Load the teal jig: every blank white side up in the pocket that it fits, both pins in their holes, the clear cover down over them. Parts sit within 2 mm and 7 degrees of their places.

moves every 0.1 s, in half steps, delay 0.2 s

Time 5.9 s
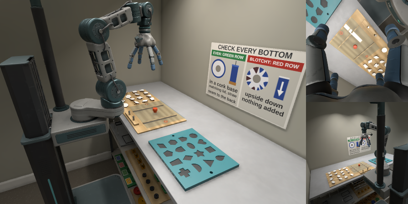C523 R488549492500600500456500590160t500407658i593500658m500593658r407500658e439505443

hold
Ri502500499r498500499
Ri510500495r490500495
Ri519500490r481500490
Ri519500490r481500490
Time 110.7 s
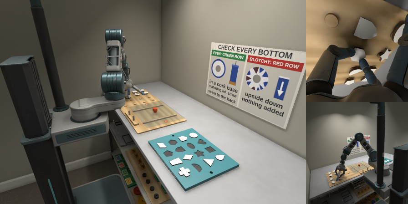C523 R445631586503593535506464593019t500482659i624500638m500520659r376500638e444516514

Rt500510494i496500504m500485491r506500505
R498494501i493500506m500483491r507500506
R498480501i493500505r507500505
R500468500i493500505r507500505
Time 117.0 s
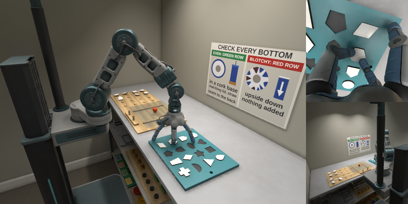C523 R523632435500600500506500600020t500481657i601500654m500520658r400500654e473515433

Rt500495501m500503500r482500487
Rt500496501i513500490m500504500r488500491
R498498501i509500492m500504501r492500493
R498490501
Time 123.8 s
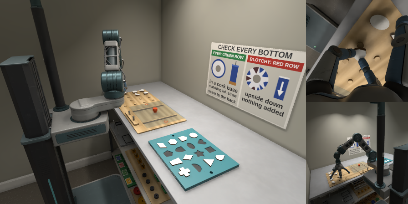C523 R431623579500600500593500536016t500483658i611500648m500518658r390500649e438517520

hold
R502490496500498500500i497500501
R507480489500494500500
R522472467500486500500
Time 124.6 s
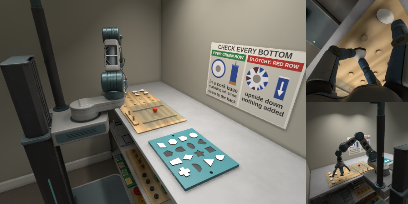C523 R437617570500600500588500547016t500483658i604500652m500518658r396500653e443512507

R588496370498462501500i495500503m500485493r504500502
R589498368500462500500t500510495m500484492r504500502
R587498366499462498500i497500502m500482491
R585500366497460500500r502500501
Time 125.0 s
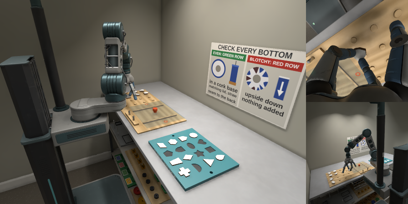C523 R455616544499600501572500569016t500483658i600500654m500518658r399500654e451507483

R582500365497460500500i498500501r502500501
R582500365497462500500
R581500364499462498500
R581502364499462498500
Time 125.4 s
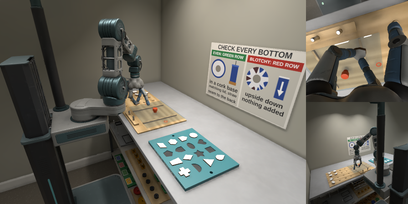C523 R475615512499600500547500588016t500483658i598500656m500518658r402500655e451505461

R581504364499462498500
R581504364497462500500
R581506364497460500500
R581508364499460498500e521510455
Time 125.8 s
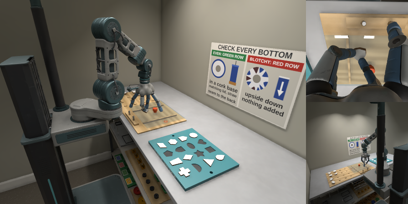C523 R492616483500600500521500598016t500483658i597500656m500518658r402500656e450505447

R583510364499462498500
R583512364499462498500
R584514368499460498500
R583518370499462498500
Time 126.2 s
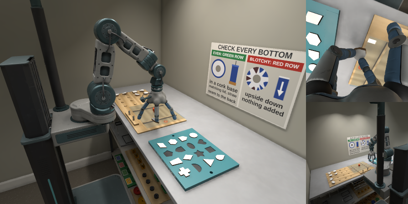C523 R507618458499600500496500600016t500483658i597500656m500518658r402500656e456507438

R580520372499464498500
R569524394499468498500
R556524417499474498500
R537518447499482498500
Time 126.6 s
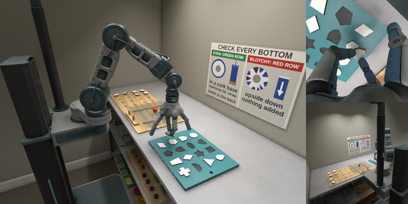C523 R524622431499600500469499595016t500483658i597500656m500518658r402500656e468513429

R522512473498490497500
R511504491
R504502499t500508496m500487493
Rt500505498i501500499m500491496r499500500
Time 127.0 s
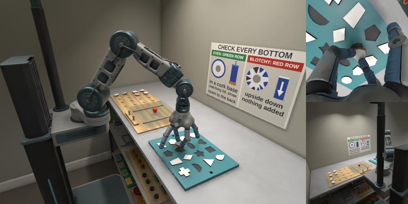C523 R531625421500600500458500591016t500483658i597500656m500518658r402500656e473517426

Ri504500498r497500498
Ri505500497r496500498
Ri505500498r495500498
hold
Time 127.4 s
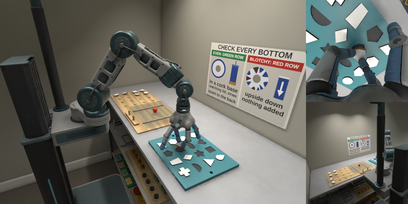C523 R531625421500600499458501591016t500483658i599500655m500518658r401500655e473517426

hold
R500498503i501500499r499500499
Ri501500499r497500498
hold
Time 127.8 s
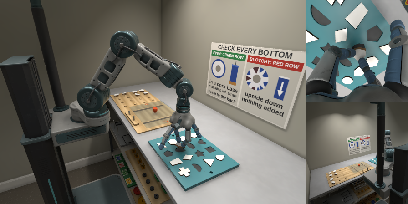C523 R531625421500600499458501591016t500483658i603500653m500518658r396500653e473517426

Rr500500499
hold
R500510500501498502500
R502526499501496502500
R504532499502496499500
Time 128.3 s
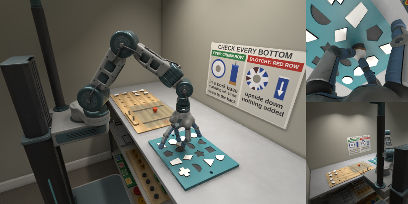C523 R531626421500600500458500591016t500483658i604500652m500518658r396500652e473517426

R503524500
R500514500500500500500
R498510501
R500508500
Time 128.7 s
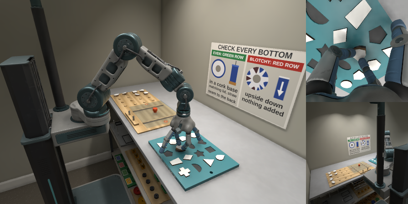C523 R531631421500600500456500590016t500483658i604500652m500518658r396500652e476519426

R500506500
Rt500506497m500490495r500500501
Rt500507497i498500501m500489495r502500502
Rt500508496i496500502m500487494r504500502
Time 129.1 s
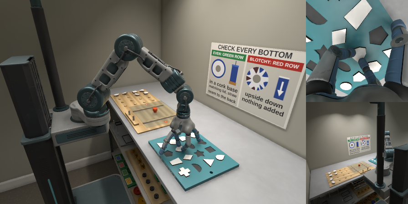C523 R531632421500600500456500590016t500483658i604500652m500518658r396500652e477520426

Rt500509496i495500503m500486493r505500503
Rt500510495m500484492r504500502
hold
Rt500507496i505500497m500488494r495500497
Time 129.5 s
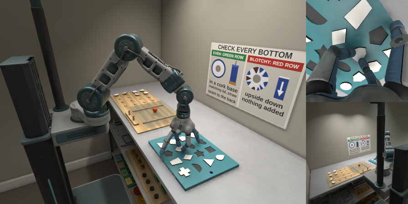C523 R531632421500600500456500590016t500483658i600500654m500518658r400500654e477520426

Rt500500498i515500491m500497497r485500491
Rt500496499i520500487m500503499r481500488
Rt500495500i520500486m500504500r483500488
Rm500505501r487500490
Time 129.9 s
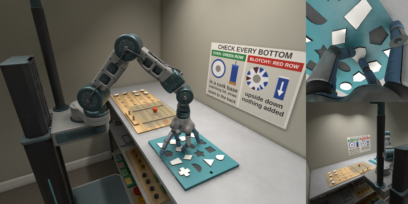C523 R531632421500600500456499590017t500482657i611500648m500518657r389500648e477520426

Rm500505501
R498490501m500505501
R498478507m500502500
R490458526t500504499m500493498
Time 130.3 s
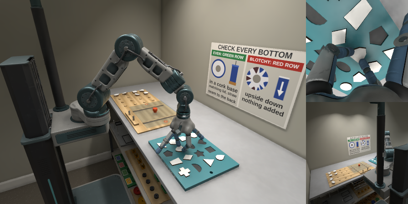C523 R531632421500600500456500590025t500478657i623500639m500522657r377500639e476519426

R480444555500504500500t500507497i496500503m500486495r504500503
R464446596500508500500t500501499i500500499m500498499r500500499
R452458628500514500500t500504499i499500501m500495498r502500501e449468548
R445472646501518502500t500498501i502500498m500503501r498500498
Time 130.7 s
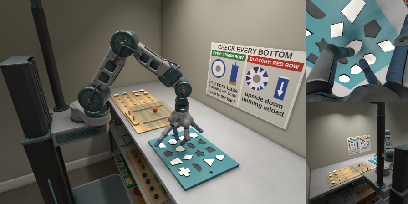C523 R527621432500600500459500591013t500482655i621500640m500514655r378500640e469513431

R441480650501522502500t500502499i498500502m500495498r500500501
R442488654500524503500t500505498i493500506m500491496r503500503
R441492657500526503500t500506497r507500505
R443494656501526502500t500504498i493500505r507500506
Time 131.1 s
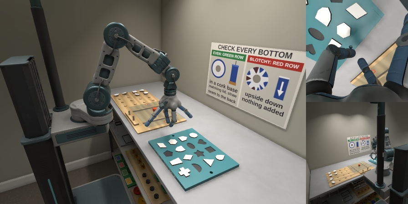C523 R516617459501600500471500596012t500483655i622500640m500514654r377500639e460508443

R442496654501526502500t500494503i506500495m500511505r496500496
R442498654501526502500t500493504i508500493r494500496
R442498654500524500500r494500495
R442498654500524500500
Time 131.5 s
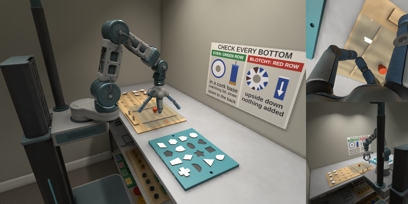C523 R502616496500600500492500600013t500483656i621500641m500515655r379500641e459507458

R440500656503526500500r499500499e507514589
R442502654503526500500e507518595
R440502653501526502500e503520603
R442504654501526502500
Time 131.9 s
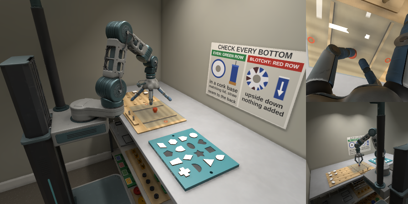C523 R489616528500600500511500599020t500481657i624500638m500519657r376500638e460509477

R443506656502524499500
R443506653502524499500
R442506652502526499500
R444510650503526500500
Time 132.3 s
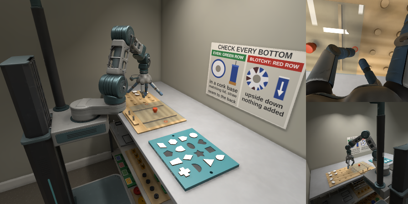C523 R478616557500600499527501596020t500481657i624500638m500519657r376500638e459515502

R446510643503524500500
R454510624502520499500
R463510598502516499500
R479510563503512500500
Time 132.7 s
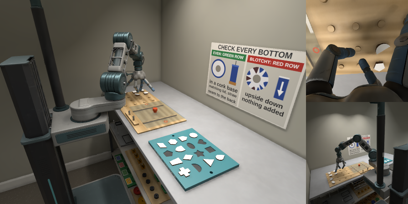C523 R466618588500600499544501590020t500481657i624500638m500519657r376500638e453525526

R491506533503506500500
R497502512
R498500504
hold
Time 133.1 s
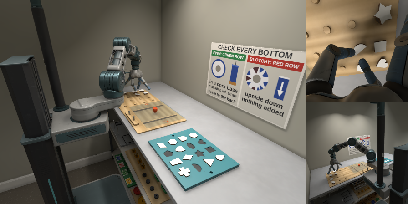C523 R461620600500600499550501587020t500481657i624500638m500520657r376500638e451529534

hold
hold
hold
R500516500
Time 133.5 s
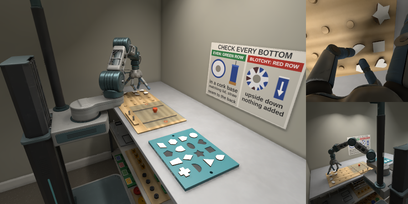C523 R461620600500600500550500587020t500481657i624500638m500520657r376500638e451529534

R500532500500502500500
R500540500
R499538498
R500530497
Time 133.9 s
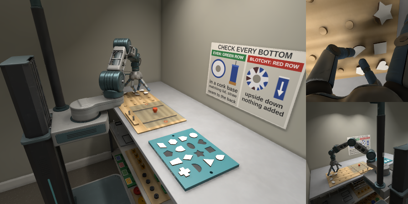C523 R461626600500600500551500586020t500481657i624500638m500520657r376500638e451531535

R502520499e504514499
R500510500
hold
R500500500
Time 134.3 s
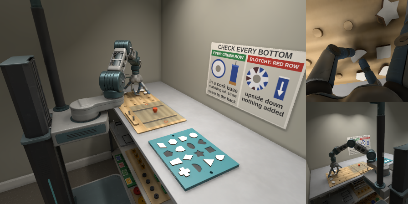C523 R461630600500600500551500586020t500481657i624500638m500520657r376500638e452534536

Rt500504500m500496500
hold
Rt500504500m500496500
Rt500504500m500496500
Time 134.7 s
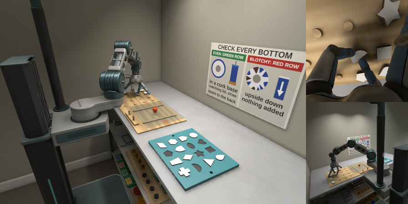C523 R461630600500600500551500586014t500484657i624500638m500517657r376500638e452534536

Rt500504500m500496500
Rt500504500m500496500
Rt500505500m500496500
Rm500496500
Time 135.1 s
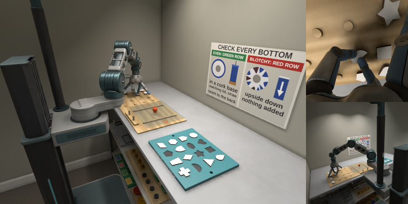C523 R461630600500600500551500586005t500488657i624500638m500513657r376500638e452534536

Rt500502499m500497498
Rt500505496i498500502m500491494r502500502
Rt500509494i494500505m500485491r506500505
Ri493500506r507500506
R500498500i493500506r507500506
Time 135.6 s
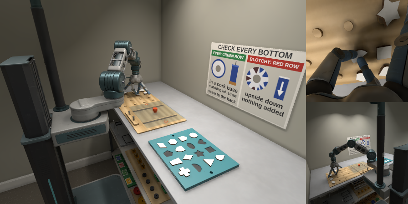C523 R461630600500600500551500586005t500488657i622500640m500513657r378500640e452534536

R500486500i493500505r507500505
R500472500i493500505r507500505
R500464500i493500505r507500505
R500466500i493500505r507500505
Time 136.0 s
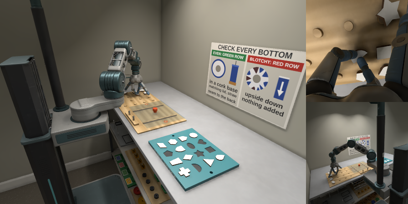C523 R461628600500600500551500586005t500489657i615500646m500513657r385500646e451532535

R500478500i493500505r507500505
hold
hold
Ri501500499r498500499
